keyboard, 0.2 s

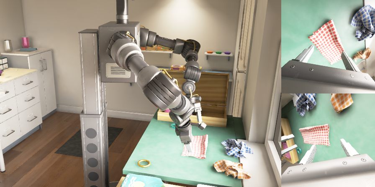R 238 630 1200, 32 86 40, -11 45 -89, 80. L 300 642 1436, 16 95 -27, 51 -31 -80, 90. Base. Camera 742, 0 31 95, 100 -1 0

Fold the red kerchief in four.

R> d2 r4 s5 i3 e6 j5 L> d2 r1 s9 i2 e4
